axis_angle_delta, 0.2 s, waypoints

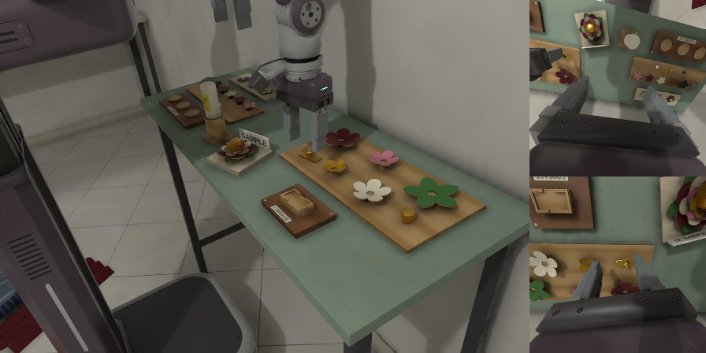R 362 -244 68, -2 -1 -100, -18 98 0, 56. L 350 -22 257, 0 0 -100, 0 100 0, 94. Base. Camera -4 -791 423, 37 75 -55, 86 -50 -11

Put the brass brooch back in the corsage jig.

right position: 1.7 1.8 -1.0; rotation: 0.53 -0.72 0.46 1.1
left position: 0.0 0.0 0.0; rotation: -0.95 -0.29 -0.05 0.1
base: 0.0 0.0 0.0
